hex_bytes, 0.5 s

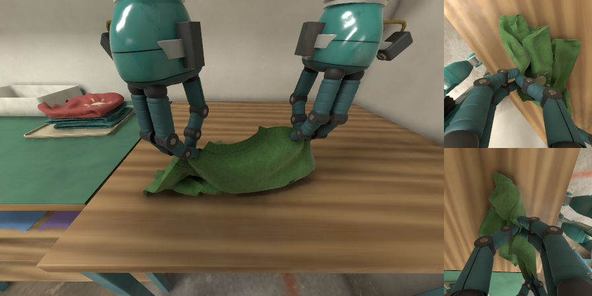R 130 117 215, -5 100 1, 9 1 -100, 0, tips 0 -6 147, 12 7 147, -12 7 148. L -50 120 173, 5 100 5, 50 -7 86, 0, tips 0 4 145, 12 -5 146, -12 -3 146. Base. Head 0 36. Camera 256, 0 58 81, 100 0 0

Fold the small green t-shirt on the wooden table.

76780D5FE8DF7D5871FFF8008008008008008008008008009268645D675A7F3538FFF800800800800800800800800800800800800800800
